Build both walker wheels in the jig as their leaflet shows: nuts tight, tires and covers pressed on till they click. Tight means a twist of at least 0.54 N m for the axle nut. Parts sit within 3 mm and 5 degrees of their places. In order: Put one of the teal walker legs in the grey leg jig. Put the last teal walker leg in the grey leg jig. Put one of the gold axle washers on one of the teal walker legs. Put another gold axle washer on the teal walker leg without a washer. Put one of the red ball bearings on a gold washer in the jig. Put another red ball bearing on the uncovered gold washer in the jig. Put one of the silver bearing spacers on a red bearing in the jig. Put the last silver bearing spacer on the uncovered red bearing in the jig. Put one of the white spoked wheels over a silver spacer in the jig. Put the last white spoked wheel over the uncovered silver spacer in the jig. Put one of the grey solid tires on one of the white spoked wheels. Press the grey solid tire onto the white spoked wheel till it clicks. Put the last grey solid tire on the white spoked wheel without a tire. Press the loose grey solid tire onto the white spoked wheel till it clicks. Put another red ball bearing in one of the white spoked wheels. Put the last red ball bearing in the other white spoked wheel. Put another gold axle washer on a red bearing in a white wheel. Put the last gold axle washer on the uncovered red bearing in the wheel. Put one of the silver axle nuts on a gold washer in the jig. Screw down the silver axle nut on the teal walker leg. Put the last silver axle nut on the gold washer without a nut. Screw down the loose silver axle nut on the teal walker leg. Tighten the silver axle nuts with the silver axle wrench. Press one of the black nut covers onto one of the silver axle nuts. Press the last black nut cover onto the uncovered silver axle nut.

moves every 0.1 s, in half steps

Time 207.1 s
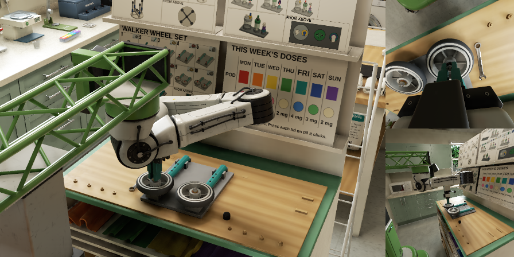C528 R468742610500600500428500569012e545664586

R500500500500616500500
R500500500500594500500
R500500500500568500514
R500500500500538500508
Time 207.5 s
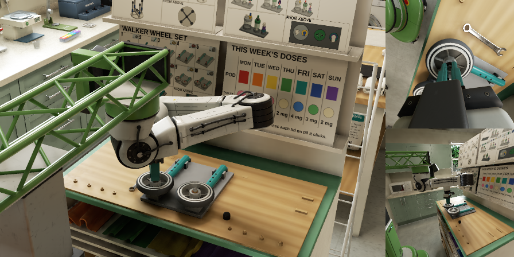C528 R468742610500600500482500598012e545667585

hold
hold
hold
hold
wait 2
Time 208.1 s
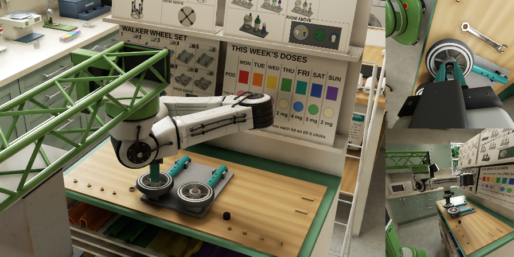C528 R468742610500600500484500599020e546668585

R500498500500464500500
R500498500500426500500
R500500500500402500500
R499500499500392500500
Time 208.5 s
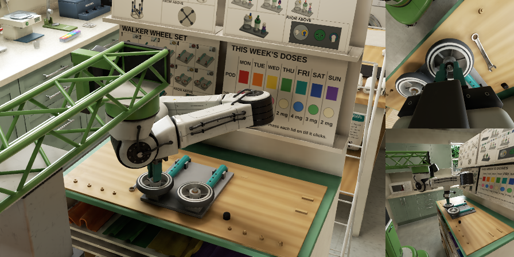C528 R468742610500600500443500582020e545665586

R499498499500386500500
R500498500501384499500
R500500500500384500500
R499500499500384500500
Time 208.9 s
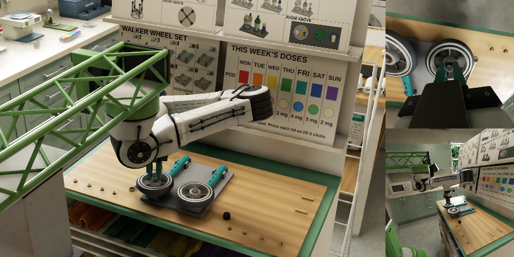C528 R468742610500600500401500512020e544662587

R501500499500386500500
R500498500500386500500
R500498500500384500500
R500500500501384499500
